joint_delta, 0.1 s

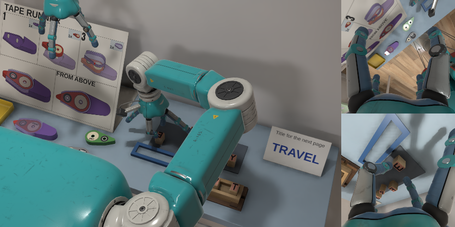R joints 92 34 -89 88 -88 84 -107, 477 -117 858, -1 -17 -98, 100 -4 0, 33, tips 0 -23 123, 96 0 109, 0 24 123, -96 0 109. L joints 122 46 -84 83 -57 97 -27, 450 105 1140, 0 0 -100, 0 -100 0, 126, tips 0 73 123, 73 0 123, 0 -73 123, -73 0 123. Torso joints 388. Camera -290 -435 1809, 64 24 -73, 35 -94 0

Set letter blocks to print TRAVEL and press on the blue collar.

R493499496502493493503499t500500500i500500500m500499500r501500500
